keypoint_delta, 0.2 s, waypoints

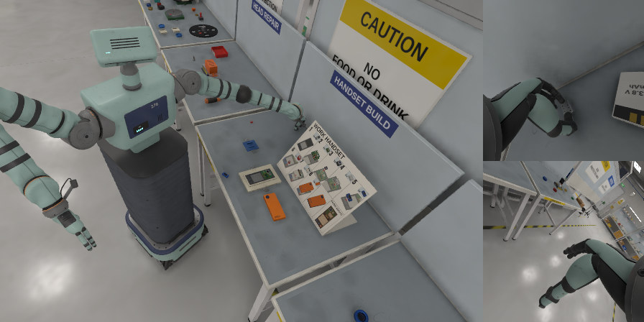R -435 832 379, 0 100 0, 74 0 -67, 81, tips 13 -10 103, 18 89 104, 3 90 105. L 421 1037 1184, 0 100 0, -66 0 -75, 12, tips 14 -21 91, 15 -56 92, 5 -36 57. Base. Camera 1041, 6 75 66, 100 -8 0

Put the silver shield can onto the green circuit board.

R500500500 L473468480506499510494499489t500497499i501504499m500500500 B499500500
